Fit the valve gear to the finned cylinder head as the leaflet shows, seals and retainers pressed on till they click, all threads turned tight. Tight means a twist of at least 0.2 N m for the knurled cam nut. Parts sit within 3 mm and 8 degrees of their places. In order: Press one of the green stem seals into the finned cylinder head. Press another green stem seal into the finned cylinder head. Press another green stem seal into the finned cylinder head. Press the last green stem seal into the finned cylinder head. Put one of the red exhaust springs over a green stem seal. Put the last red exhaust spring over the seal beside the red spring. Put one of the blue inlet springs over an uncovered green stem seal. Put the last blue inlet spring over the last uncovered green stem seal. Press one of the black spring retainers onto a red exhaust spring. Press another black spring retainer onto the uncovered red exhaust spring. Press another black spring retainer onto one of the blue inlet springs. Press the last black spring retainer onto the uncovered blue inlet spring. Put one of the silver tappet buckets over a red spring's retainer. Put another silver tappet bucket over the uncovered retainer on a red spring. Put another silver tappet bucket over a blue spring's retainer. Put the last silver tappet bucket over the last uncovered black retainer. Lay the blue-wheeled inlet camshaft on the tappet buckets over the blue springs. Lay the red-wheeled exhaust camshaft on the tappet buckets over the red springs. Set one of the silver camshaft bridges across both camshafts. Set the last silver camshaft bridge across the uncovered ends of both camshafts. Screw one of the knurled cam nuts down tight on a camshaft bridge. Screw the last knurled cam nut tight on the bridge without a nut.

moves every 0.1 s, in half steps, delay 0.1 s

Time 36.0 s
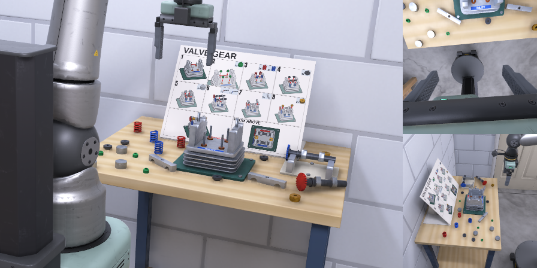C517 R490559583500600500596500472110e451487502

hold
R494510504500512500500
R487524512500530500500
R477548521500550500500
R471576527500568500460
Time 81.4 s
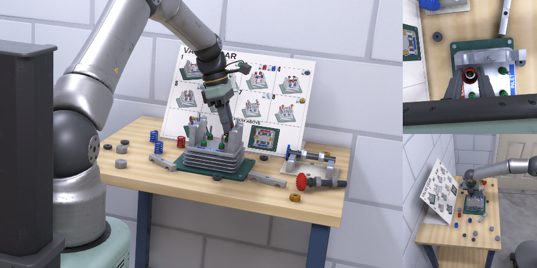C517 R523613628533594491473500404024e463523560

R500512500
hold
hold
R500502500500500500511
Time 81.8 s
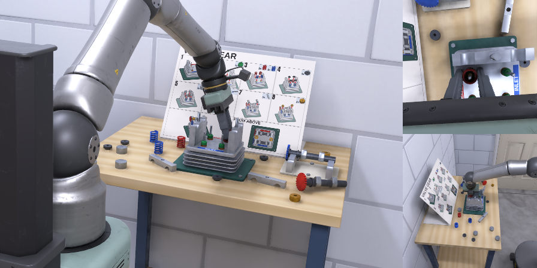C517 R523616628533594491473500404024e463524561

hold
hold
hold
R500484500
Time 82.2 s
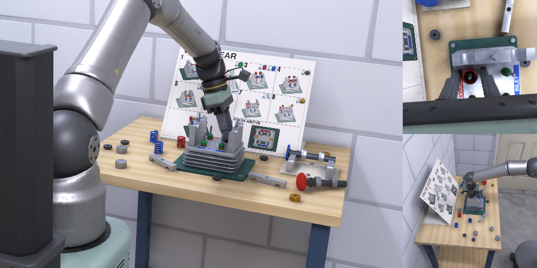C517 R523616628533594491473500404035e463525561

R497458501
R492430505501500503500
R484410513502500507500
R468414529502500511500
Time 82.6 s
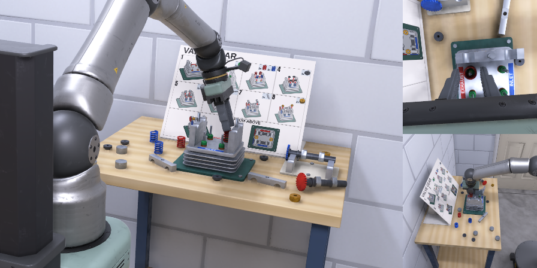C517 R522607628532594491473500404035e463521558

R444442547504500517500
R430482562505500521506
R427520565504500523500
R429548563507500522500
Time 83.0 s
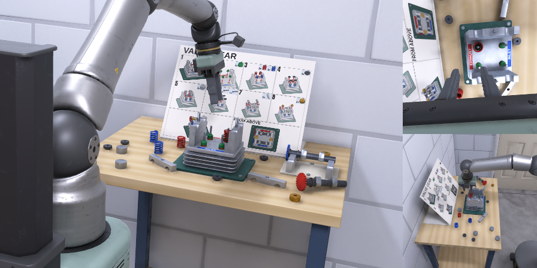C517 R511595638521598494473500404041e463523559

R433564558508500520500
R441576551506500517500
R450586543504500517500
R463582531504500512500
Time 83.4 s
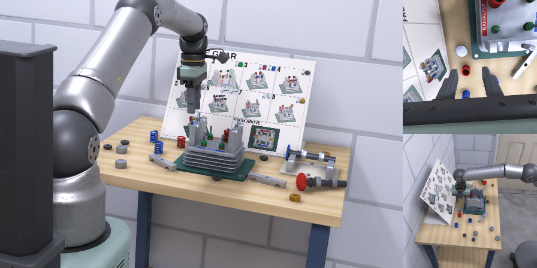C517 R497608651506600498473500404041e464535567

R480568518
R490544509501500503500
hold
R500502500
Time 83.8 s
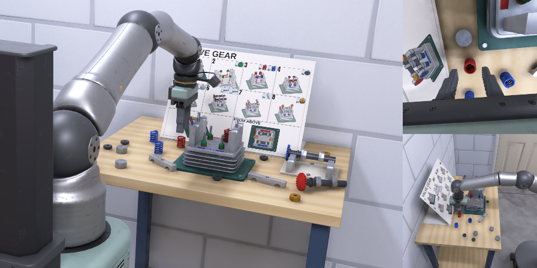C517 R491623655500600500473500404041e465544571

hold
hold
R500524500
R498546499
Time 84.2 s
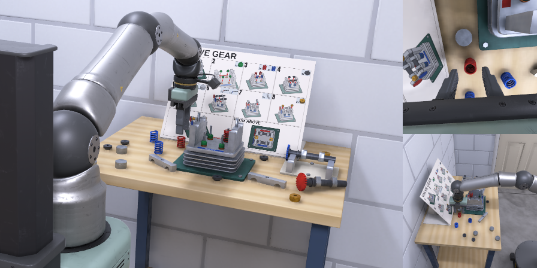C517 R491623656500600500473500404041e465544571

R498542499
R498520499
hold
R500504500
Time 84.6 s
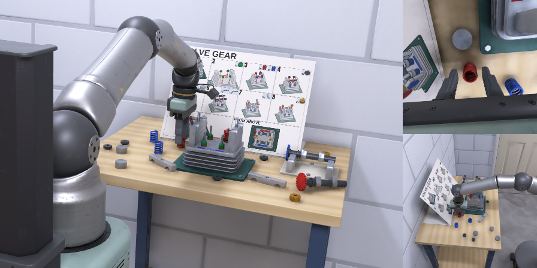C517 R491630655500600500473500404041e465546572

R500502500500500500460
hold
hold
hold
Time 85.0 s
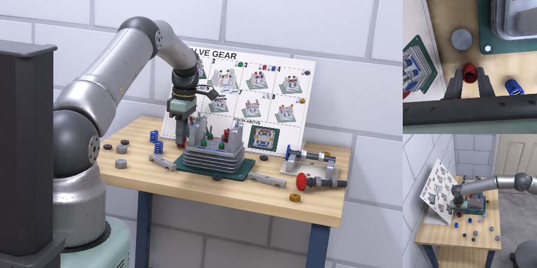C517 R490631655500600500473500404024e465546573

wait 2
R503476497
R508450490
R516428480
R523418472e514444469
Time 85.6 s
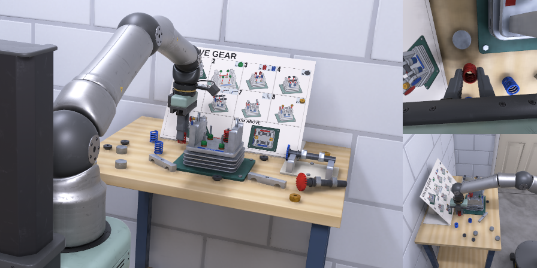C517 R491626654500600500473500404024e465543571

R530412466
R532412461
R534416459
R538422456
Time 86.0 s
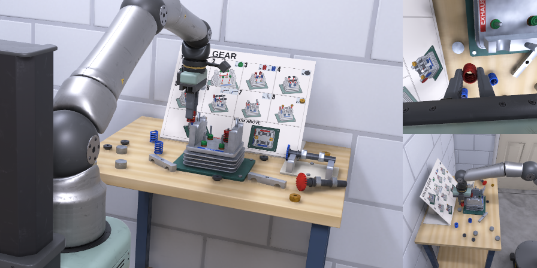C517 R497607647500600500473500404024e467530564

R542430450
R544446444
R539498453
R530550466
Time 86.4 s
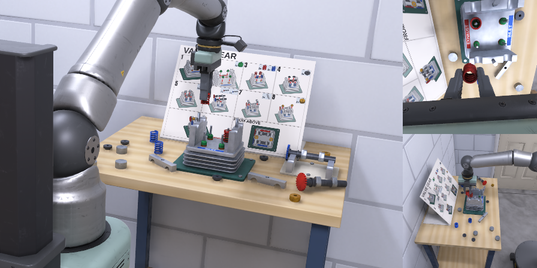C517 R506592636500600500473500404024e470519554

R515566482
R505550493
R500528500
hold
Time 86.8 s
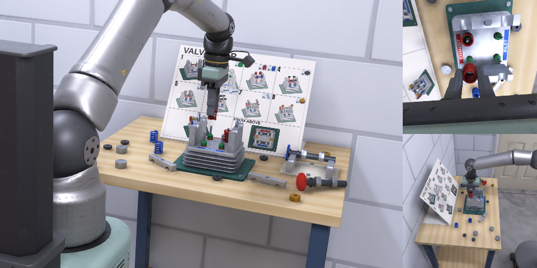C517 R510603631500600500473500404024e471519554

hold
hold
R500504500
R500508500
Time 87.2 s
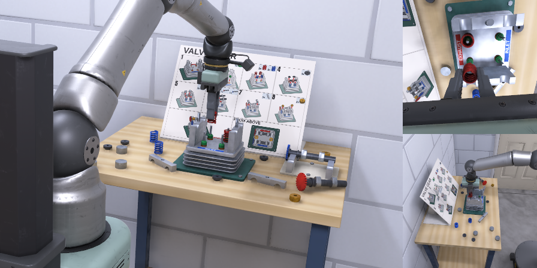C517 R510604631500600500473500404024e472519554

R500514500
R500518500
R500526500
R498532499
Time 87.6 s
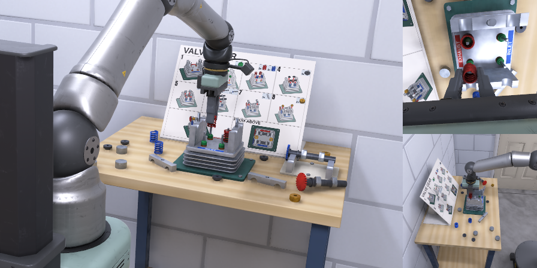C517 R510607631500600500473500404024e472520554

R500536500
R500534500
R500522500
R500510500
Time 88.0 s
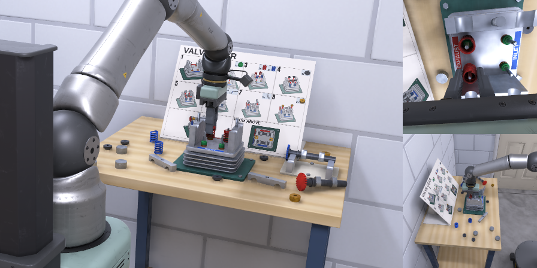C517 R510615631500600500473500404024e472523556

R500504500
hold
hold
R500502500500500500512
hold
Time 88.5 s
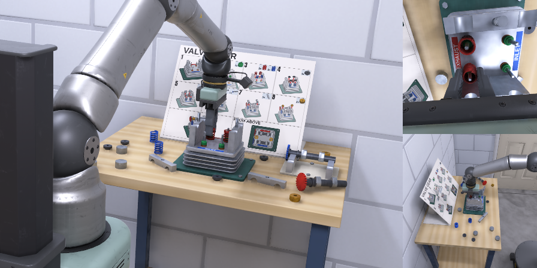C517 R510615631500600500473500404024e472523556

hold
hold
R500484500
R500456500
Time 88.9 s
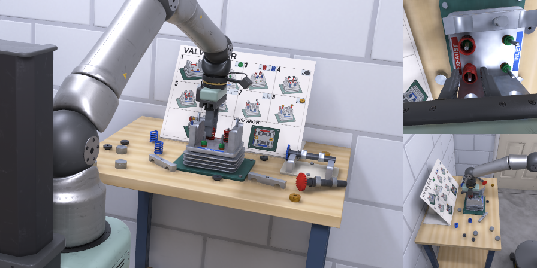C517 R510616631500600500473500404036e472523557

R498428499
R498406499
R482408504
R453426510
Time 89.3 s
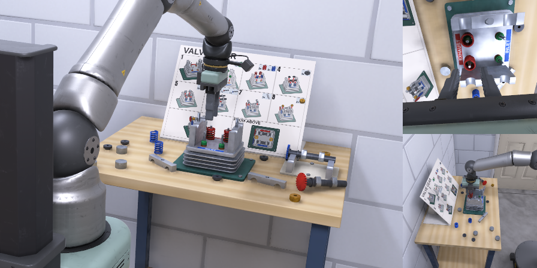C517 R510601631500600500473500404036e471519553

R430472517500500500505
R421526518
R423564518
R425580517
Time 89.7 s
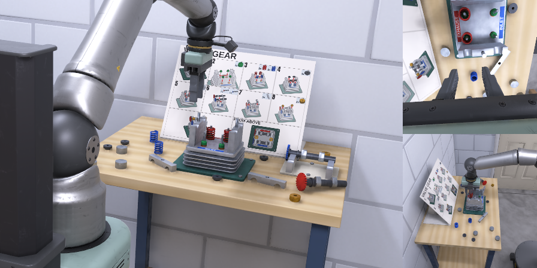C517 R496595634500600500473500404041e464515552

R431584515
R435588514
R446580512
R462564509
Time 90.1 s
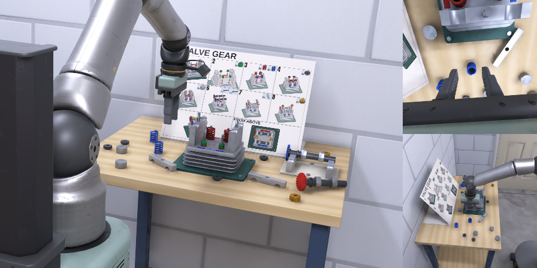C517 R481613638500600500473500404041e458519558

R479540505
R491518501e505506504
hold
hold
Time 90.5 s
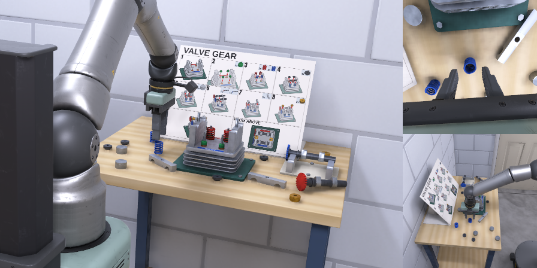C517 R475623639500600500473500404041e456523561

hold
R500524500
R500544500
R500540500
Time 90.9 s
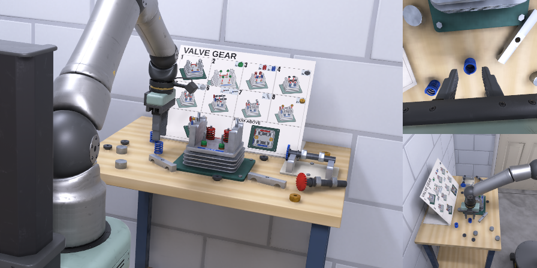C517 R475625639500600500473500404041e457524561

R502520501
R500508500
R500504500
hold
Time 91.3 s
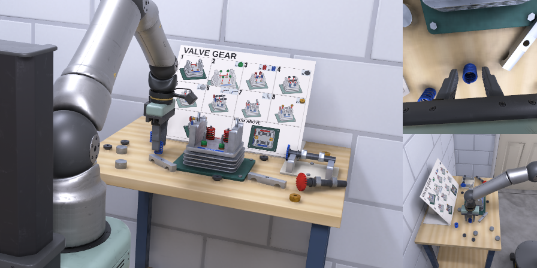C517 R475631639500600500473500404041e457526563

R500500500500500500460
R500500500
hold
hold
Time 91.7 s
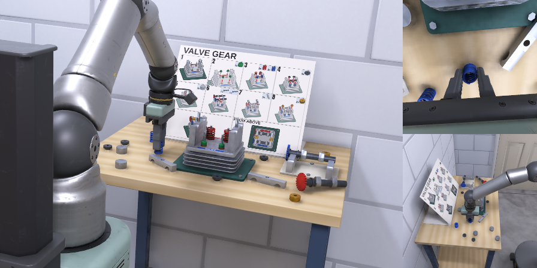C517 R475631639500600500473500404024e457526563

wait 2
R503476499
R505450498
R512426490
R521414484
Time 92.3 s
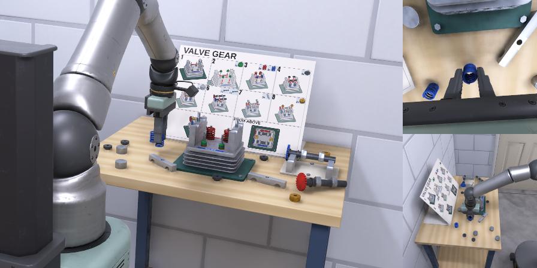C517 R476624639500600500473500404024e457524561

R530410477
R538414473
R544420467
R548424462
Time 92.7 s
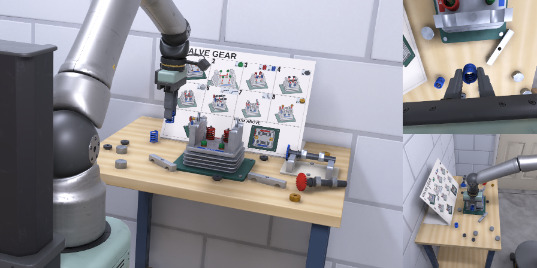C517 R483604633500600501473501404024e458514553

R554430458
R559440456
R566462450
R568490449
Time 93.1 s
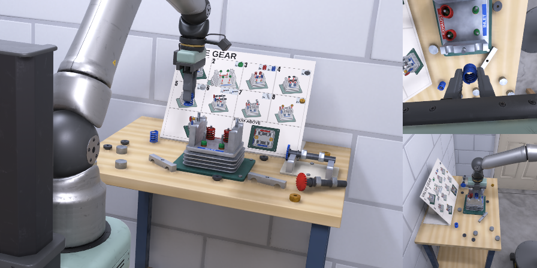C517 R496590624500600501473500404024e461507544

R553532460
R532566478
R514570490
R505554498
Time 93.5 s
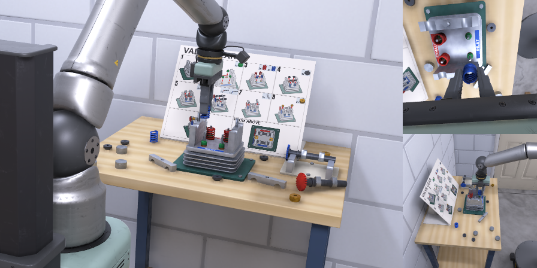C517 R506599616500600500473500404024e466506541

R500528500
hold
hold
hold
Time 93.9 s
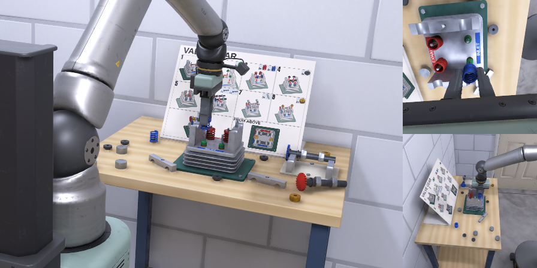C517 R506604616500600500473500404024e467508543

R500504500
R500508500
R500514500
R500518500
